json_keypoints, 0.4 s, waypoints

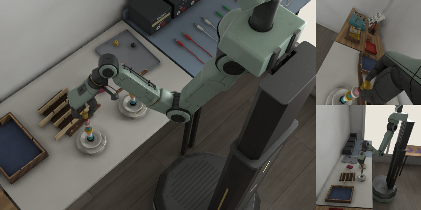R 453 364 256, 0 0 -100, 40 92 0, 12, tips 19 35 149, 21 77 150, 8 53 78, -13 50 69. Base. Camera -325 785 1726, 35 -38 -85, -71 -70 2
{"arm": {"points": [453.7, 364.0, 376.1, 446.9, 349.2, 256.1, 459.4, 378.1, 256.0], "thumb": [19.5, 34.8, 148.7], "index": [20.9, 77.3, 150.3], "middle": [8.2, 53.5, 77.6], "ring": [-13.3, 50.5, 68.8]}, "base": [0.0, 0.0, 0.000]}

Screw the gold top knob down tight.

{"arm": {"points": [453.9, 364.1, 375.4, 448.1, 352.0, 255.5, 458.2, 375.3, 255.3], "thumb": [0.3, 40.5, 148.8], "index": [38.0, 72.7, 150.4], "middle": [8.2, 53.5, 82.1], "ring": [-13.3, 49.9, 72.8]}}
